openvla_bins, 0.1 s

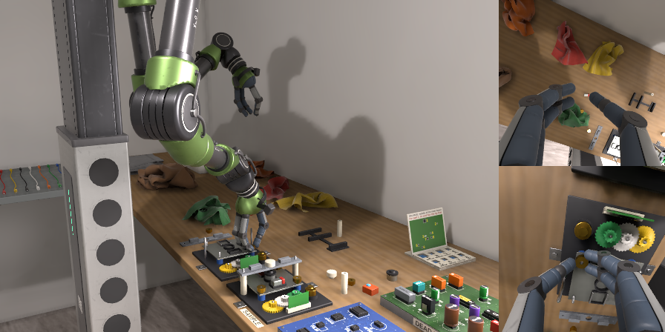R 5 205 1300, 1 98 22, -72 16 -68, 12, tips 0 -17 145, 12 12 146, -12 11 146. L 7 -187 1677, 23 89 38, 70 11 -70, 20, tips 0 20 146, 12 -18 147, -12 -18 147. Base. Camera 1330, -2 -97 -22

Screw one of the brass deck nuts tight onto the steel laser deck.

128 128 128 128 160 135 0 128 128 128 128 128 128 128 128 128 128 128 128 128 128 128 41 128 128 128 128 128 128 128 128 128 128 128 128
